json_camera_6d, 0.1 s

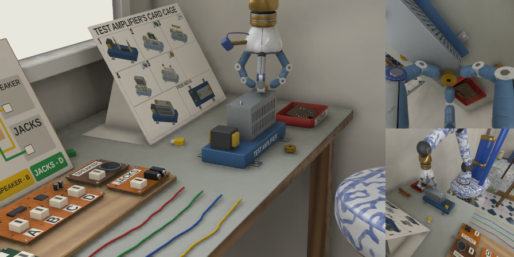R 161 -91 1489, 2 94 33, 16 -33 93, 39, tips 0 -27 133, 24 14 133, -24 14 132. Camera 503, -2 -95 -32
{"arm": {"position": [0.161, -0.091, 1.489], "rotation": [-0.987, -0.032, 0.161, 0.162, -0.328, 0.931], "gripper": 0.039, "thumb": [0.000, -0.027, 0.133], "index": [0.024, 0.014, 0.133], "middle": [-0.024, 0.014, 0.132]}}

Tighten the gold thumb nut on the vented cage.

{"arm": {"position": [0.162, -0.091, 1.489], "rotation": [-1.000, 0.021, 0.003, -0.004, -0.330, 0.944], "gripper": 0.038, "thumb": [0.000, -0.027, 0.133], "index": [0.024, 0.014, 0.132], "middle": [-0.024, 0.014, 0.132]}}
